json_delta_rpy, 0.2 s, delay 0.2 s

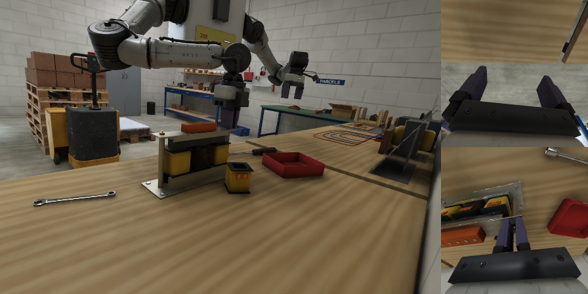R 472 -188 145, 0 0 -100, -15 99 0, 9. L 249 373 228, 0 0 -100, 0 -100 0, 94. Base. Camera 962 -583 252, -77 58 -27, 58 81 10

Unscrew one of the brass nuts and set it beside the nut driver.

{"right": {"rotation": {"roll": 0.0, "pitch": 0.0, "yaw": 25.0}, "grip": 0.00}}
